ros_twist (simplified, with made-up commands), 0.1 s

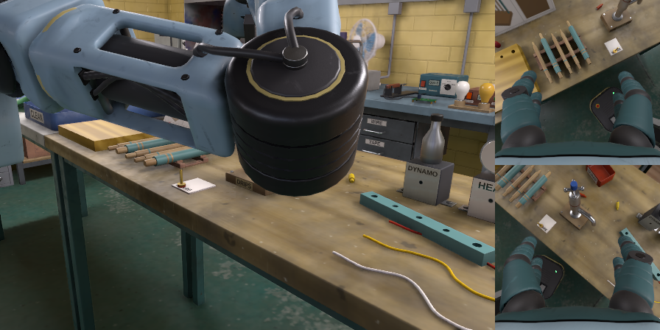R 411 -263 1117, 51 29 -81, 49 -87 0, 112, tips 19 -66 131, 19 66 131, -19 66 131, -19 -66 131. L 412 209 1116, 47 -36 -81, -62 -79 0, 112, tips 19 66 131, 19 -66 131, -19 -66 131, -19 66 131. Base. Camera -142 -647 1174, 77 56 -30, 59 -81 1

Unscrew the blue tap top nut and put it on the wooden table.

right_twist: {linear: {x: 0.010, y: -0.001, z: -0.004}, angular: {x: 0.00, y: 0.00, z: 0.00}}
right_gripper: {position: 0.112}
right_thumb: {thumb_x: 0.000, thumb_y: 0.000, thumb_z: 0.000}
right_index: {index_x: 0.000, index_y: 0.000, index_z: 0.000}
right_middle: {middle_x: 0.000, middle_y: 0.000, middle_z: 0.000}
right_ring: {ring_x: 0.000, ring_y: 0.000, ring_z: 0.000}
left_twist: {linear: {x: 0.010, y: -0.001, z: -0.003}, angular: {x: 0.00, y: 0.00, z: 0.00}}
left_gripper: {position: 0.112}
left_thumb: {thumb_x: 0.000, thumb_y: 0.000, thumb_z: 0.000}
left_index: {index_x: 0.000, index_y: 0.000, index_z: 0.000}
left_middle: {middle_x: 0.000, middle_y: 0.000, middle_z: 0.000}
left_ring: {ring_x: 0.000, ring_y: 0.000, ring_z: 0.000}
cmd_vel: {linear: {x: 0.237, y: -0.041}, angular: {z: -0.29}}
